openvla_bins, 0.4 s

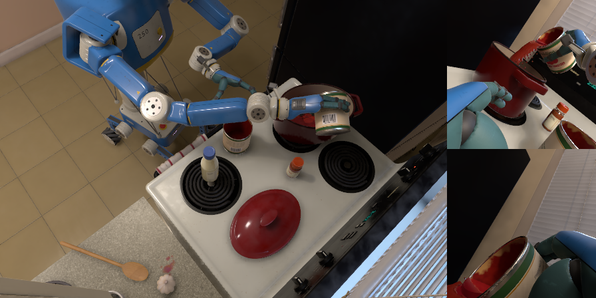R 327 -118 973, 85 18 49, 51 -13 -85, 93, tips 14 -9 124, 21 101 125, 4 99 126. L 39 -161 1146, 11 97 -22, -99 10 -7, 96, tips 15 33 108, 21 -127 109, 4 -128 111. Base. Camera 1048, 2 -44 -90

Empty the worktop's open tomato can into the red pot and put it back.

128 130 130 97 130 126 209 128 128 128 128 128 128 128 128 128 128 128 128 128 128 128 254 128 128 128 128 128 128 128 128 128 128 128 128
